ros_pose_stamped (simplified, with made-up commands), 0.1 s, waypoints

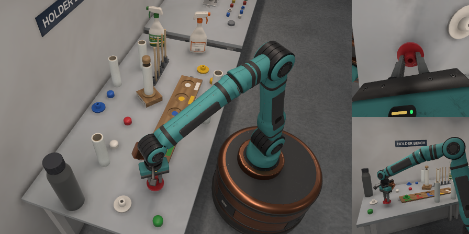R 531 477 58, 0 0 -100, 87 49 0, 29. Base. Camera 304 1065 1145, 16 -65 -74, -97 -25 1
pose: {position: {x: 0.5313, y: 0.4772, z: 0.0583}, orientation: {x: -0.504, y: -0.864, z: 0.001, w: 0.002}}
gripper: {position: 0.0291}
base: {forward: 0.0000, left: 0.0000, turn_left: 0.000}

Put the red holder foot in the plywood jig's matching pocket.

pose: {position: {x: 0.5427, y: 0.3707, z: 0.0881}, orientation: {x: -0.502, y: -0.865, z: 0.003, w: 0.001}}
gripper: {position: 0.0194}
base: {forward: -0.0003, left: 0.0004, turn_left: 0.000}
